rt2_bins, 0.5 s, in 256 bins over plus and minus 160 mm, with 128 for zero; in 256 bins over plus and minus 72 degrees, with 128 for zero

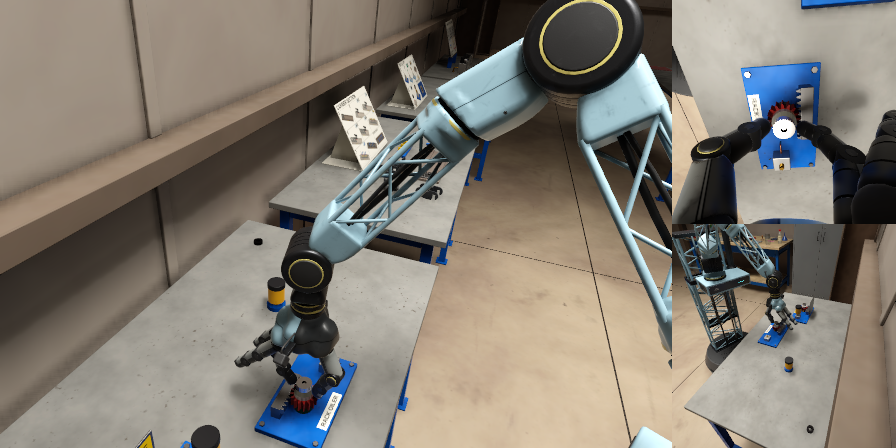R 647 102 82, 1 0 -100, 95 32 1, 35, tips 0 -31 176, 30 124 157, 0 28 178, -30 124 157. Base. Camera 188 527 773, 60 -63 -49, -70 -71 6

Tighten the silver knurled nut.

0 128 128 127 128 128 223 197 128 128 128 128 128 128 128 128 128 128 128 128 128 128 128
